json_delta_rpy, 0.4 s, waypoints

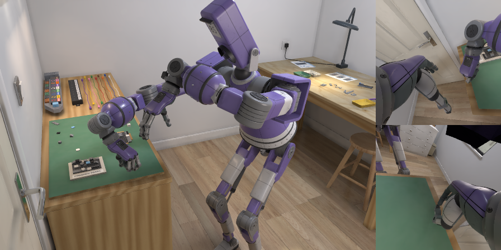R 588 -152 41, 0 0 -100, -39 92 0, 4, tips 18 32 107, 18 59 108, 6 44 64, -10 41 57. L 532 -39 250, 0 0 -100, -100 0 0, 96, tips 15 12 123, 21 -106 124, 4 -106 125, -13 -107 122. Base. Camera 1119 753 766, -61 -65 -46, -73 68 0

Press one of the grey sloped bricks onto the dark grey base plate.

{"right": {"position": {"x": -7.0, "y": -14.7, "z": -0.3}, "rotation": {"roll": 0.0, "pitch": 0.0, "yaw": -6.1}, "grip": 0.00, "thumb": {"thumb_x": 0.0, "thumb_y": 3.4, "thumb_z": -2.7}, "index": {"index_x": 0.7, "index_y": -5.5, "index_z": -2.8}, "middle": {"middle_x": 0.0, "middle_y": 1.0, "middle_z": -1.3}, "ring": {"ring_x": 0.0, "ring_y": 2.1, "ring_z": -1.2}}, "left": {"position": {"x": -0.1, "y": 0.0, "z": 0.0}}, "base": {"forward": 0.2, "left": 0.1, "turn_left": 0.0}}
